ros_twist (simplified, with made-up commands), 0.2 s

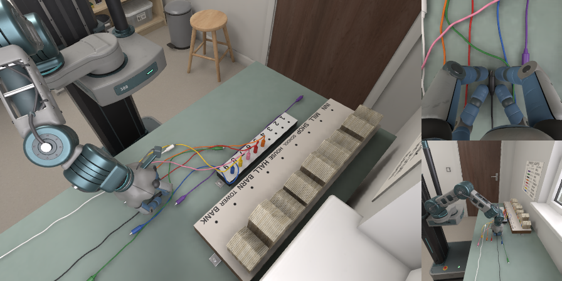R 503 -173 765, 2 34 -94, 66 -71 -24, 23, tips 0 -21 158, 20 0 157, 0 21 157, -21 0 157. Camera 841 -270 1404, -43 41 -80, 74 68 -5

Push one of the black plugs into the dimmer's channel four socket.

twist: {linear: {x: -0.001, y: 0.001, z: -0.003}, angular: {x: 0.00, y: 0.00, z: 0.00}}
gripper: {position: 0.015}
thumb: {thumb_x: 0.000, thumb_y: 0.024, thumb_z: -0.001}
index: {index_x: -0.023, index_y: 0.000, index_z: -0.001}
middle: {middle_x: 0.000, middle_y: -0.021, middle_z: 0.000}
ring: {ring_x: 0.021, ring_y: 0.000, ring_z: -0.001}
